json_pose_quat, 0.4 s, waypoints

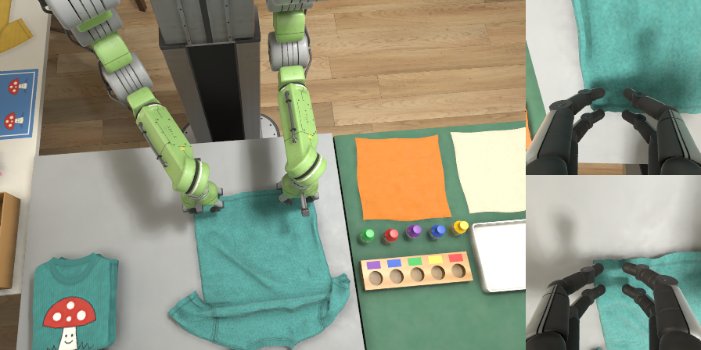R 343 -59 42, -1 0 -100, -1 100 0, 26, tips 18 -21 146, 18 21 147, -18 21 146, -18 -20 147. L 343 201 40, 0 0 -100, 0 -100 0, 24, tips 18 20 147, 18 -20 147, -18 -21 147, -18 21 146. Base. Camera 651 72 1179, -32 3 -95, 10 100 0
{"right": {"position": [0.343, -0.059, 0.042], "rotation": [0.004, 0.003, -1.000, 0.001], "gripper": 0.026, "thumb": [0.018, -0.021, 0.146], "index": [0.018, 0.021, 0.147], "middle": [-0.018, 0.021, 0.146], "ring": [-0.018, -0.020, 0.147]}, "left": {"position": [0.343, 0.201, 0.040], "rotation": [0.001, 1.000, -0.001, -0.001], "gripper": 0.024, "thumb": [0.018, 0.020, 0.147], "index": [0.018, -0.020, 0.147], "middle": [-0.018, -0.021, 0.147], "ring": [-0.018, 0.021, 0.146]}, "base": [0.000, 0.000, 0.000]}

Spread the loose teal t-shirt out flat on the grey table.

{"right": {"position": [0.344, -0.059, 0.019], "rotation": [0.001, 0.001, -1.000, 0.000], "gripper": 0.025, "thumb": [0.019, -0.021, 0.146], "index": [0.018, 0.020, 0.146], "ring": [-0.018, -0.021, 0.147]}, "left": {"position": [0.343, 0.201, 0.019]}}
